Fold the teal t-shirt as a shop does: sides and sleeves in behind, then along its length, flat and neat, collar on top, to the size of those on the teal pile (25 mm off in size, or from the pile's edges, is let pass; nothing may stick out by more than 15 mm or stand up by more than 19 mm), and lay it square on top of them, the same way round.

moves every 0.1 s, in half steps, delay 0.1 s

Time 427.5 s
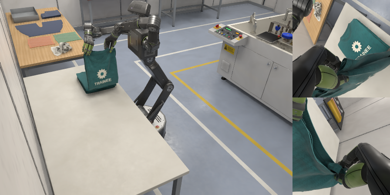C536 R391721696474588461546476415002t514535625i522552626m505551628r487547622l472549609e389719800 L430724717474588461546476415002t515465626i522446626m504449626r487453621l472451609e515652681

R516498473 L516498473 B500484500
R514496475 L514496475 B500484500
R514496477 L514496477 B500485500
R514496479 L514498479498498500500e519512489 B500485500
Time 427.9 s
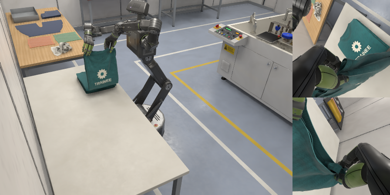C536 R391721696474588461546476415002t514535625i522552626m505551628r487547622l472549609e388717801 L430724717474588461546476415002t515465626i522446626m504449626r487453621l472451609e517657682

R514498479 L514498479e519512491 B500486500
R515498481 L514498479e517516489 B499487500
R513498481 L513496481e517516487 B499487500
R513496481 L513496481e515516489 B500488500
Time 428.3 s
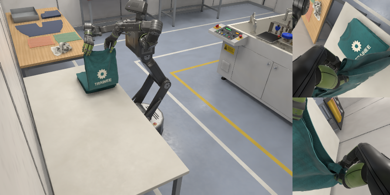C536 R392721696474588461546476415002t514535625i522552626m505551628r487547622l472549609e387716802 L430724717474588460547475415002t515465626i522446626m504449626r487453621l472451609e519660685

R511496485 L511498483e513514489 B501489500
R509498485 L509498485e511514491 B500490499
R509498485 L509496487e511512491 B500490499
R511498489 L509498489e510512493 B500491500
